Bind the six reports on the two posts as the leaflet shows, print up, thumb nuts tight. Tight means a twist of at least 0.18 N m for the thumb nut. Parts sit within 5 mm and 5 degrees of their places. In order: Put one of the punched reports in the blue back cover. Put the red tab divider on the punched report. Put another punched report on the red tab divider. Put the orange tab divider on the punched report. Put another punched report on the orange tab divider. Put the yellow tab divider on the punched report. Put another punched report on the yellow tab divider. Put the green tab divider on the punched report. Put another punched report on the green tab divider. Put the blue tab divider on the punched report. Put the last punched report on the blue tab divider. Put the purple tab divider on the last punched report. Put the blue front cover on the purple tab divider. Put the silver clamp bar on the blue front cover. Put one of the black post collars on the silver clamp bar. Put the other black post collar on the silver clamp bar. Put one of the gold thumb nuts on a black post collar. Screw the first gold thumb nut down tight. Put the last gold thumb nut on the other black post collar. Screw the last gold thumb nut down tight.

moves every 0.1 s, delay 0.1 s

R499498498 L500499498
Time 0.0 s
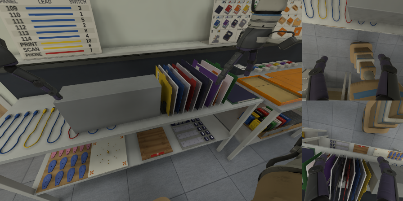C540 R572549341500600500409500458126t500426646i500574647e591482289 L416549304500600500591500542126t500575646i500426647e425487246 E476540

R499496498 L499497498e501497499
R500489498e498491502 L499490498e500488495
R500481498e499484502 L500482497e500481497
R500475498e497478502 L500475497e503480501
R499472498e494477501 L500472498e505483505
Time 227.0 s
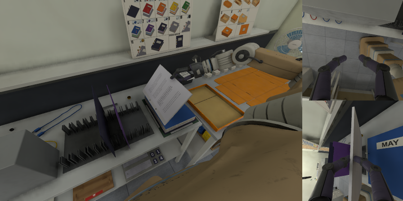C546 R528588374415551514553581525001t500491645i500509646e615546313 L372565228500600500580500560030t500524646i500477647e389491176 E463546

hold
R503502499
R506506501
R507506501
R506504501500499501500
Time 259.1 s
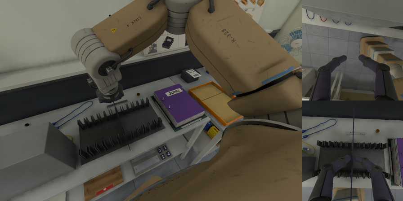C546 R456594340478587545590500544006t500489646i500511646e515507324 L373565228500600500580500560030t500524646i500477647e390491176 E463546

Rt500503499i500495498
Rt500499501i500501501
Rt500503498i500495498
Rt500512494i500483492
R502499500t500520490i500472484
Rt500520489i500471482
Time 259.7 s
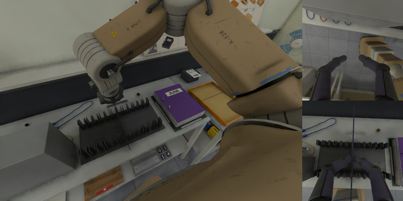C546 R455595340478587545590500544000t500492644i500506645e514507324 L373565228500600500580500560030t500524646i500477647e390491176 E463546

hold
Rt500519489
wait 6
R501491499
R501482499500500499500
R501472499
R502465499
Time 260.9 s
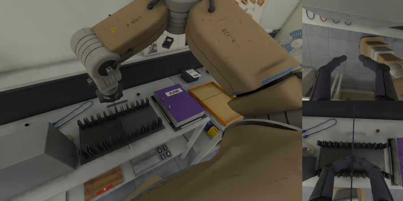C546 R455592340478587545590500544000t500493644i500506645e515505323 L373565228500600500580500560030t500524646i500477647e390491176 E463546

R502457500e511473486
R502449500e512467480
R502444499e513470480
R502448499e511478483
R501467499
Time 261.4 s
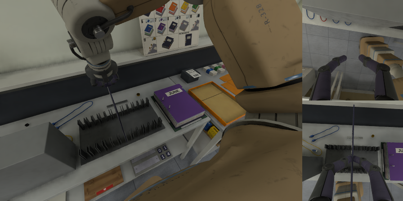C546 R455568340478587545590500544000t500493644i500506645e522491316 L373565228500600500580500560030t500524646i500477647e390491176 E463546

R501487500
hold
R502499500
B500499500
B498491500
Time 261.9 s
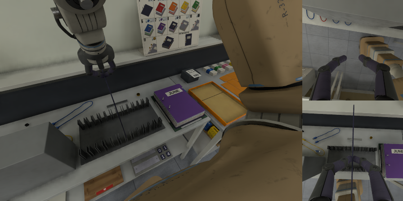C546 R455560340479587545590500544000t500493644i500506645e523488313 L373565228500600500580500560030t500524646i500477647e390491176 E463546

B495477500
R506499501500500501500 B493464500
B492459500
B493462500
B495473500
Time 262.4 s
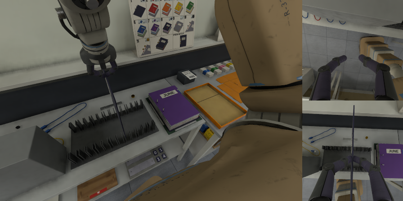C546 R456560340478587545590500544000t500493644i500506645e525488314 L373564228499600500580501560030t500524646i500477647e391491177 E463546

hold
hold
hold
hold
hold
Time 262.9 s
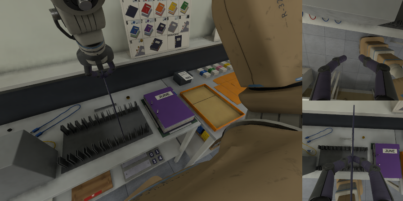C546 R455560339478587545590499544000t500493644i500506645e524488313 L373566228500600500580500560030t500524646i500477647e391491177 E463546

hold
R502498500
hold
hold
hold
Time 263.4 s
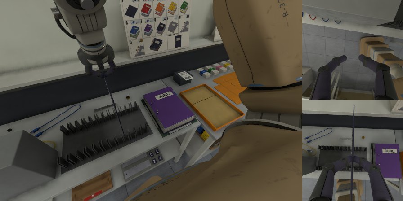C546 R455560339478587545590500544000t500493644i500506645e523488313 L372565228500600500580500560030t500524646i500477647e390491176 E463546

R522500510497500507500
R541502520494500513500
R552506524492500516500
R553509524492500516500
R550512522492500515500
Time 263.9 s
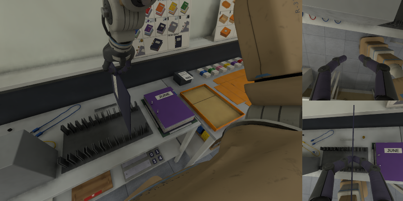C546 R471562348462585537588520543000t500493644i500506645e555494330 L373565228500600500580500560030t500524646i500477647e390491176 E463546

R547513521492500515500e579542515
R547513521492500516500
R547512521493500516500
R548514522493500515500
R546514522492500515500
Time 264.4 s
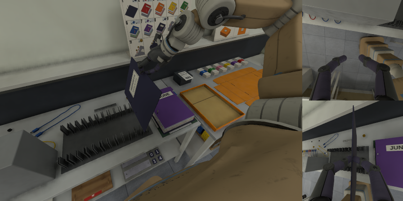C546 R493569358440576527579548539000t500493644i500506645e589516333 L372565228500600500580500560030t500524646i500477647e389491176 E463546

R546514522492501516500
R547513521493501516500
R545513520493500515500
R544513520493500515500
R540513519493500514500e508518486
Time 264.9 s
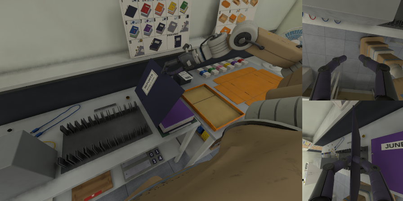C546 R517577370421559517561573530000t500492645i500506645e611542318 L372565228500600500580500560030t500524646i500477647e389491176 E463546

R534514515494500512500e504510492
R520515508497500507500e502502497
R508516502e501497500
R501509499
hold
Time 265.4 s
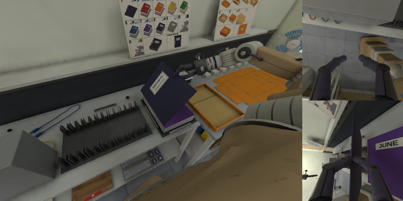C546 R531586377412546512548585524000t500492645i500506645e614547314 L372565228500600500580500560030t500524646i500477647e389491176 E463546

hold
hold
hold
R499498499499500501500
R498497498
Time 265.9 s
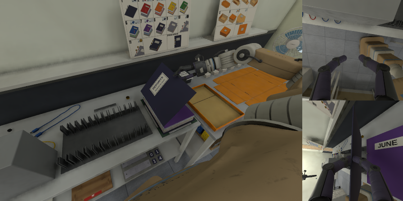C546 R531587377412546513548585524000t500492645i500506645e614547314 L372565228500600500580500560030t500524646i500477647e389491176 E463546

hold
R499497498
hold
hold
R503502499
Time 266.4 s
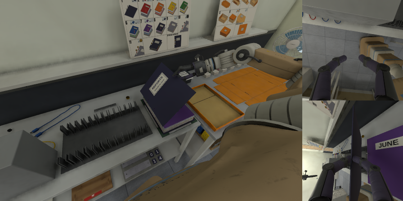C546 R531587377412546512547585523000t500492645i500506645e614547314 L372565228500600500580500560030t500524646i500477647e389491176 E463546

R506506501501500501500
R507507502
R507506501
R505505500
R505505501
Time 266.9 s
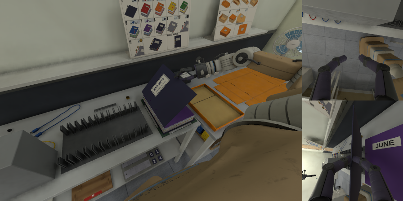C546 R534591378412545513547585524000t500492645i500506645e614547314 L372565228500600500580500560030t500524646i500477647e389491176 E463546

R509508503
R514514505499500500500e497493506
R517519507498500501500e494491509
R517522507498500501500
R517523507498501501500
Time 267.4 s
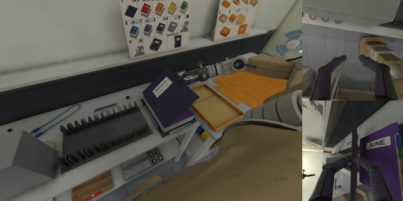C546 R540599382411545511546586522000t500492645i500506645e613544317 L372565228500600500580500560030t500524646i500477647e389491176 E463546

R516524507498501500500
R513523506498501500500
R511521504e485510516 Le500500501
R509518502499500501500e487517513
R508517502e486523511
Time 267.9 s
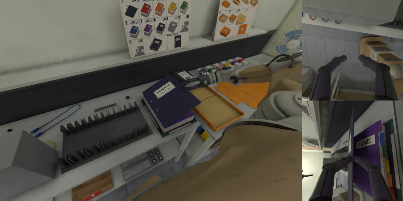C546 R547612385411545510546587518000t500493644i500506645e606545324 L372565228500600500580500560030t500524646i500477647e389491176 E463546

R506516501
R505516501
R504515500
R502513499500501500500
R501508499
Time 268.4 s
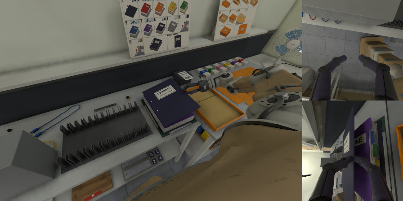C546 R550622386411544509545588517000t500493644i500507645e599559327 L372565228500600500580500560030t500524646i500477647e389491176 E463546

hold
hold
hold
R500504499503499495500
R500510499504499491500
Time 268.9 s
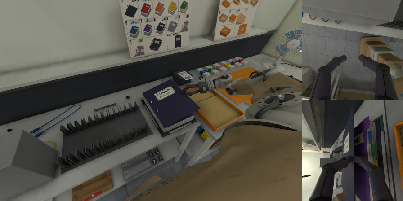C546 R550624386411545510546587518000t500493644i500507645e599560327 L372565228500600500580500560030t500524646i500477647e389491176 E463546

R502512499504500492500
R503512499503500495500t500518491i500470481
R502512500502500496500
R502511500501500496500
R502506500t500517491i500468479
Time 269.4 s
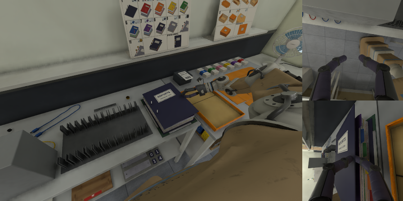C546 R550631387416554512555581522000t500494644i500508646e597558329 L372565228500600500580500560030t500524646i500477647e389491176 E463546

hold
R501499499
hold
Rt500513494i500475485
R501498500501499499500t500504498i500491496
R502498501t500499500i500501500
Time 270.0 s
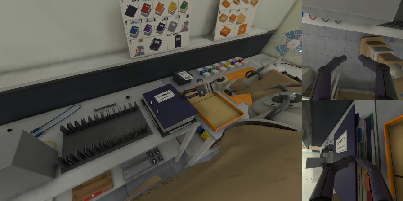C546 R551633387417555511556580523000t500494644i500508647e596559329 L372565228500600500580500560030t500524646i500477647e389491176 E463546

R503497502503500497500t500497500i500503500
R505496502504500494500t500495500i500504499
R506496502504500492500t500490501i500508499
R506497501504500491500t500492501i500508499e506475501
Rt500495501
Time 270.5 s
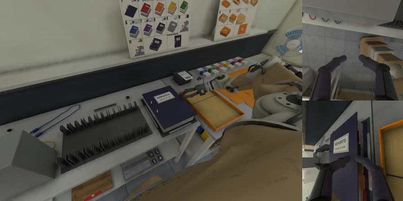C546 R553632389423562515564572528017t500484645i500517646e598551330 L372565228500600500580500560030t500524646i500477647e389491176 E463546

R501498498i500502500
R500499498500499499500t500499501i500499501
hold
Ri500499500
R500495499
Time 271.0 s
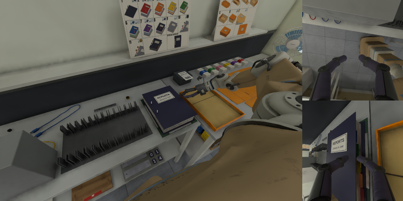C546 R554633388425564515565570529020t500482646i500519647e598550330 L372565228500600500580500560030t500524646i500477647e389491176 E463546

R501482500
R500468500500501500500i500499500
R492463497501499498500
R481463491502496496500t500501500
R468466486504493492500i500499500
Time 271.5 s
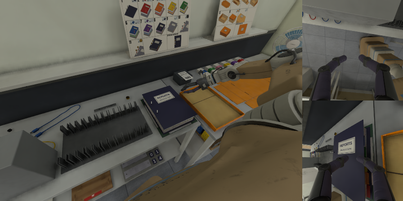C546 R550618388426565515566568531019t500482646i500518647e606542324 L372565228500600500580500560030t500524646i500477647e389491176 E463546

R458467482506490489500
R454467480508489488500t500504498i500494498e496493505
R454467481508489488500t500501500i500499500e490491510 Le500500501
R454468481508489488500t500503499i500496499
R453469481508489488500t500501501i500500501
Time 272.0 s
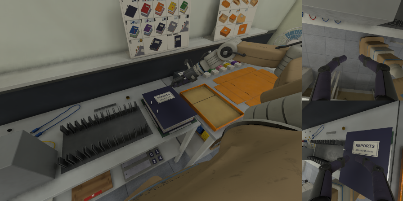C546 R527602378439578513571547553013t500485645i500514646e604538326 L372565228500600500580500560030t500524646i500477647e389491176 E463546

R453467482508489489500t500503499i500495499
R454469482508490489500t500501501i500499501
R453469481508490489500t500502499i500496499e456466522
R452468480508489489500t500499501i500501501e449462519
R453468480508489489500t500503499i500496498e445462514
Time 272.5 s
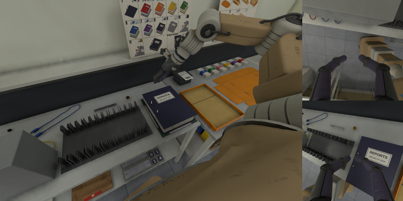C546 R501586369453587515566522572007t500487645i500511646e584522337 L372565228500600500580500560030t500524646i500477647e389491176 E463546

R457471482508491489500t500499501i500501501e446465508
R473480488505494493500t500500501e463477503
R491492495t500499501i500502501e486491500
hold
hold
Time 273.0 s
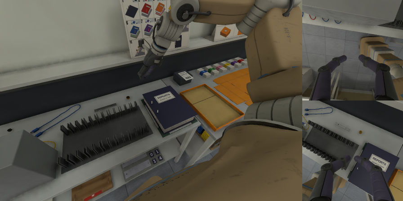C546 R490578364461590518561510579008t500487646i500512647e570512339 L372565228500600500580500560030t500524646i500477647e390491176 E463546

hold
hold
hold
R501500500
R502500500
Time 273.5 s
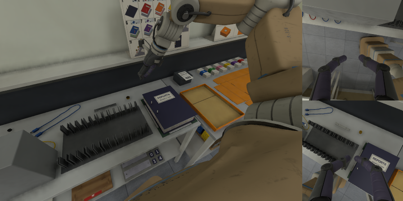C546 R490579364461590518561510579008t500487646i500512647e570512339 L372565228500600500580500560030t500524646i500477647e390491176 E463546

hold
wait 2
Rt500497501i500503501
Rt500482505i500518505
Rt500460505i500540505
Rt500453500i500549500
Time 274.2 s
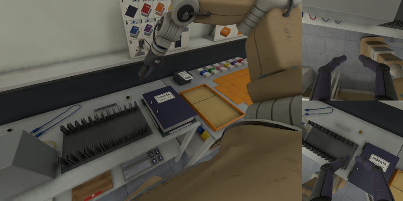C546 R490579364461590518561510579031t500475650i500522650e570512339 L372565228500600500580500560030t500524646i500477647e390491176 E463546

Rt500459495i500544495
hold
Rt500489496
hold
Rt500498499
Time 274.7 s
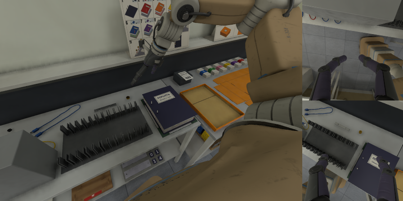C546 R490579364461590518561510579126t500427647i500572647e570512339 L372565228500600500580500560030t500524646i500477647e390491176 E463546

Rt500499500
B502503503
B509513512
B517526523
B523537532
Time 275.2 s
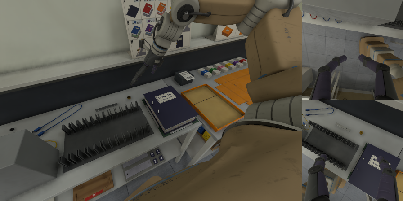C546 R490579364460590518560511579126t500425646i500573647e564512339 L372564228499600500580501560030t500524646i500477647e385491175 E463546

B527544538
B528545539
B526541536
B520532529
B511518517
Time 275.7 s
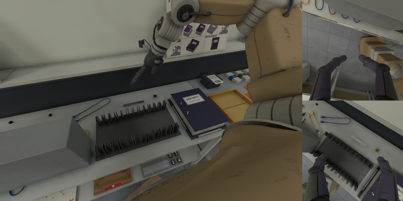C546 R491579364461590518561510579126t500425646i500573647e572512339 L373565228500600500580500560030t500524646i500477647e391491176 E463546

hold
hold
hold
hold
hold
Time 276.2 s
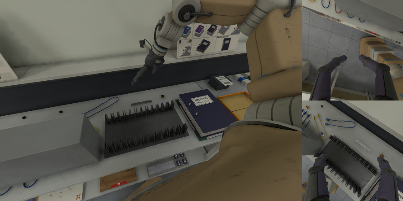C546 R491579364461590518561511579126t500425646i500573647e570512338 L373564228500600500580500560030t500524646i500477647e389491176 E463546

hold
hold
hold
hold
hold
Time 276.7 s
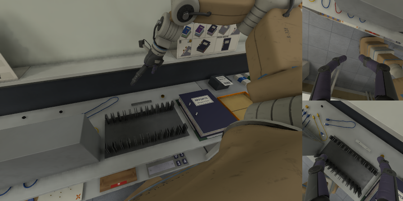C546 R490579364461590518561510579126t500425646i500573647e570512339 L372565228500600500580500560030t500524646i500477647e389491176 E463546

R500500499 L500500499
R501504499e498510503 L501504499e496509503
R501510499e498520504 L501510499e495517503
R501516499e498527505 L501516499e497520503
R501520499e497530505 L501521499e498521503
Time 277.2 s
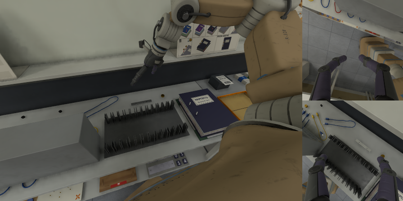C546 R490579364461590518561510579126t500425646i500573647e570516340 L372565228500600500580500560030t500524646i500477647e388494176 E463546

R501525499e497532505 L501525499e497523502
R501523499e497530504 L501523499e498522502
R501521499e497527503 L501520499e499521502
R501521499e497527503 L501520499e499521503
R501520499e497527503 L501520499e499521503
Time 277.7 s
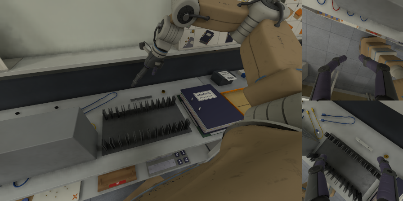C546 R491581363461590518561510579126t500425646i500573647e570521341 L373567227500600500580500560030t500524646i500477647e388495175 E463546

R500517499e497524503 L501518499e500520503
R501518499e497525503 L501518499e500520503
R501519499e497525503 L501519499e499520503
R501520499e497525503 L501519499e499520503
R501519499e497525503 L501519499e499520503
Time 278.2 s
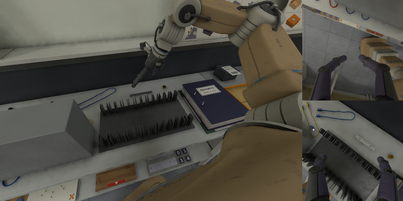C546 R492580363461590518561510579126t500425646i500573647e571522341 L374567226500600500580500560030t500524646i500477647e388494174 E463546

R501519499e497525503 L501520499e499520503
R500519499e496526503 L501520499e499520503
R500519499e496526503 L500518499e500520503
R501519499e496527503 L500518499e500520503
R501517500e496525503 L501517499e500519503
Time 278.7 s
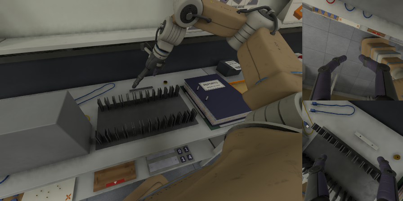C546 R492580361461590518560510579126t500425646i500573647e571524342 L374567225500600500580500560030t500524646i500477647e389494173 E463546

R501513499e496521502 L502514499e501518503
R501506499e497512501 L501507499e501511503
hold
hold
hold
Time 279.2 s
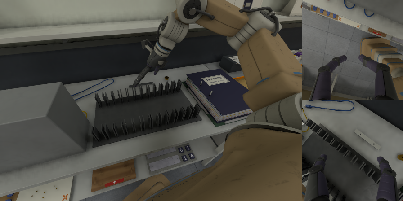C546 R493578361461590518560510579126t500425646i500573647e571525341 L375564224500600500580500560030t500524646i500477647e390493172 E463546

R500500499 L501500499
hold
Rt500510500i500491500
Rt500508502i500494502
Rt500501500i500499500
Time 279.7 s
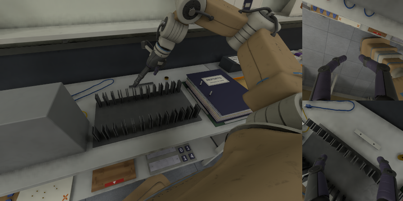C546 R493578361461590518560510579126t500428646i500571647e571525341 L375565224500600500580500560030t500524646i500477647e390493172 E463546

Rt500502499i500498499
Rt500502499i500498499
Rt500503499i500498499
Rt500503500i500497500
Rt500509502i500486503
Rt500501500i500499500
Rt500503501i500493501
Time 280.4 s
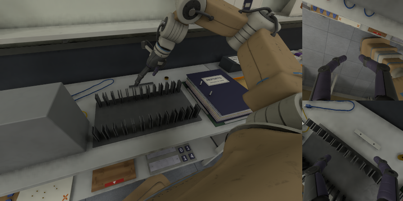C546 R493578361461590518560510579103t500439647i500559648e571525341 L375565224500600500580500560030t500524646i500477647e390493172 E463546

Rt500497499i500504498
Rt500504500i500494500
Rt500501499i500502499e500496499
R501500500t500509499i500496499
Rt500509501i500489501
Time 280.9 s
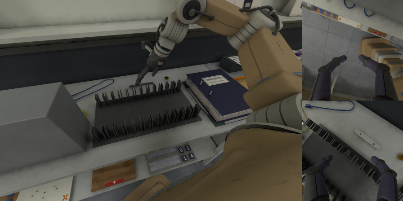C546 R493578361461590518561510579099t500442646i500557647e571524341 L375565224500600500580500560030t500524646i500477647e390493172 E463546

R500499499t500500499i500500499
Rt500500499i500497499
Rt500500499
Rt500503500
Rt500509501i500487500
Rt500502500i500497500
